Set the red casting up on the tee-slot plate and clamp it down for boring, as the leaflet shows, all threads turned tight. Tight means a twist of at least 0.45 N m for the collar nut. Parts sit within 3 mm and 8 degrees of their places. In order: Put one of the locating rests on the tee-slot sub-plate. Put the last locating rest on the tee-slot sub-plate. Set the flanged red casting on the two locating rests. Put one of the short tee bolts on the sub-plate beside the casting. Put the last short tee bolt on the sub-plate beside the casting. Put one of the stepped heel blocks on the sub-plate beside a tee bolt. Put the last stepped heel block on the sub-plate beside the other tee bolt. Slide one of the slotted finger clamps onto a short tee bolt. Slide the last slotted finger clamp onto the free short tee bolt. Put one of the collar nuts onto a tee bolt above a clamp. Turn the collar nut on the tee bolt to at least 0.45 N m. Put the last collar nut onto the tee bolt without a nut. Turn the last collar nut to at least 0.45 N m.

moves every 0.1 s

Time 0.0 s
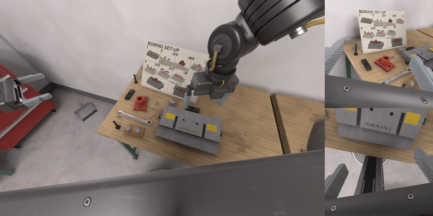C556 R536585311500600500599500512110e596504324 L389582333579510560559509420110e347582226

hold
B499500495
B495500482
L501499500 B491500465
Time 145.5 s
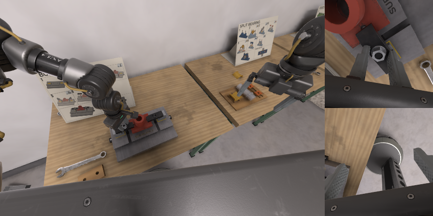C556 R586585315500600500584500445110e637500284 L453636314500600501459501409030e402534317

hold
hold
L500500500500500500470
hold
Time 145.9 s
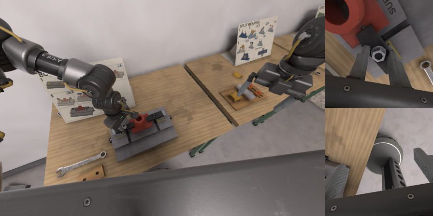C556 R585585315500600500584500445110e637500283 L454636313500600501459501409026e402534317

hold
hold
L500501499
L500503500
L500506500
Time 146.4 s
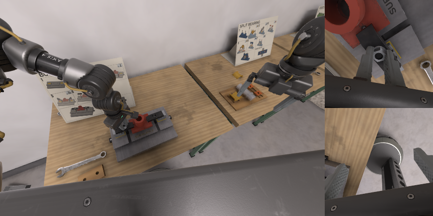C556 R585585315500600500584500445110e637500284 L454636314500600501459501409018e402534317

L500509500
L500511500499502500500
L500512500499510500500
L500512500499520500500
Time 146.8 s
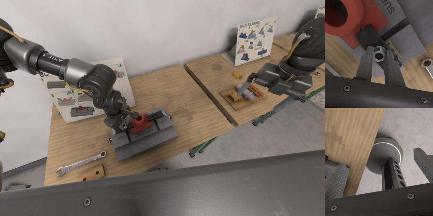C555 R585585315500600501584500445110e637500284 L453636314499600501452500412018e402534318

L499512500500526500500
L499512500500525500500
L499512500500517500500
hold
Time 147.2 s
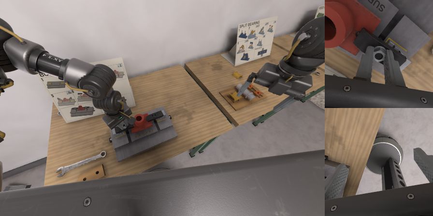C556 R585585315500600500584500445110e637500284 L453636314499600501432500427018e402534318

L499512500499504500500
hold
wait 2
L500506500
L500501500500502500512
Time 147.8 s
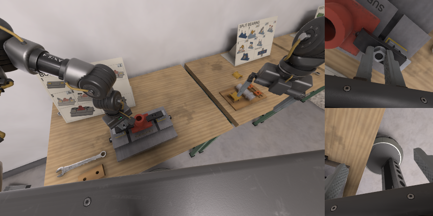C556 R585585315500600500584500445110e637500284 L453636314499600501431500428018e402534318

L500500499
hold
hold
L500500500
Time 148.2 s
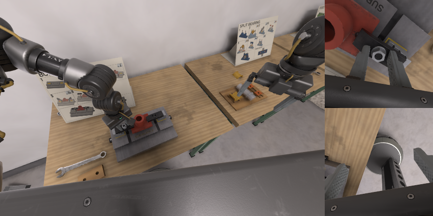C556 R585585315500600500584500445110e637500283 L454636313499600501430500429030e403534317

hold
hold
hold
hold
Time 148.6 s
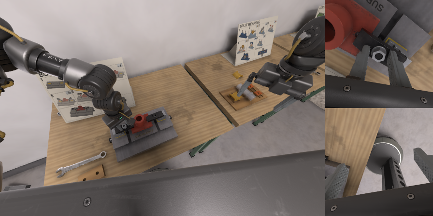C556 R585585315500600500584500445110e637500283 L454636314499600501430500429030e403534317

hold
L494489501500497499500
L486479502501493499510
L475480502503488499500e472480483
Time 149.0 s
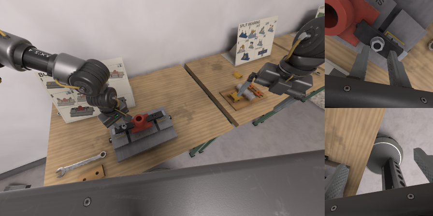C556 R585585315500600500584500445110e637500283 L450630314500600502434501425032e399530315

L466487500504484499500e464486479
L461492499505481498500e459494475
L460495498505481498500e457498473
L459498497504481498500e457501470
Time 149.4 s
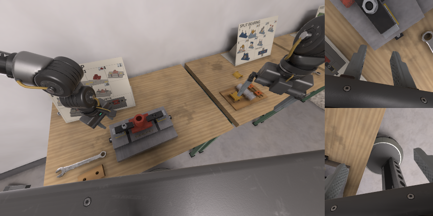C556 R586584315500600500584500445110e637500283 L434627314501600509456509410040e383527305

L460499497504481497500e459504467
L460500496504481497500
L460501496505481497500
L460502496504481497500
